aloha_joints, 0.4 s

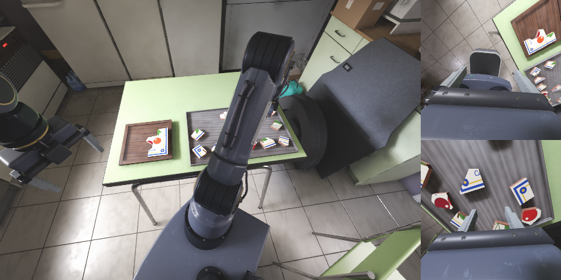R joints 85 22 -7 87 4 51 -107, 60 -669 68, 0 1 -100, 25 -97 -1, 64. L joints -48 30 0 77 -13 88 50, 373 -59 318, 0 0 -100, 0 -100 0, 110. Torso joints 444. Base. Head -60 55. Camera 7 -65 686, 28 -49 -82, -87 -49 0
[-0.840, 0.525, -0.001, 1.350, -0.230, 1.532, 0.879, 1.00, 1.481, 0.378, -0.125, 1.523, 0.073, 0.899, -1.874, 0.58, 0.444, 0.000, 0.000, 0.000, -1.053, 0.968]

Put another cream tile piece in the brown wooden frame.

[-0.840, 0.524, -0.001, 1.351, -0.231, 1.532, 0.879, 1.00, 1.612, 0.509, -0.136, 1.327, 0.145, 0.964, -1.737, 0.58, 0.444, 0.000, 0.000, 0.000, -1.052, 0.968]
